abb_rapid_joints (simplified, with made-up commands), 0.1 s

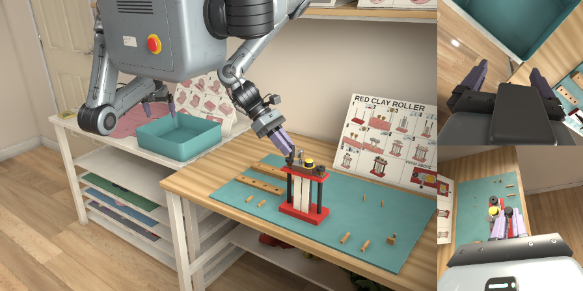R joints 92 -12 -142 129 -78 3 135, 200 -249 256, 1 -72 -70, -100 -2 0, 15. L joints -31 -3 13 137 42 -91 -25, 255 382 226, 23 12 -97, 49 -87 2, 94. Torso joints 684. Base. Camera -712 -811 783, 66 61 -43, 65 -76 -7
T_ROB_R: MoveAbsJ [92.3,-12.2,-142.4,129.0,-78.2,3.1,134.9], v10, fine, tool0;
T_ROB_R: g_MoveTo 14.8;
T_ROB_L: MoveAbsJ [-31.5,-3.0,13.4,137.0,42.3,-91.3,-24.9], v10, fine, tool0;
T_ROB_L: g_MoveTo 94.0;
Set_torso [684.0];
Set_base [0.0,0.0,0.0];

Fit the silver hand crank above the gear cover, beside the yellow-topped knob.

T_ROB_R: MoveAbsJ [92.2,-12.0,-142.6,129.0,-78.0,2.7,135.1], v10, fine, tool0;
T_ROB_R: g_MoveTo 0.0;
Set_base [0.0,0.1,0.0];
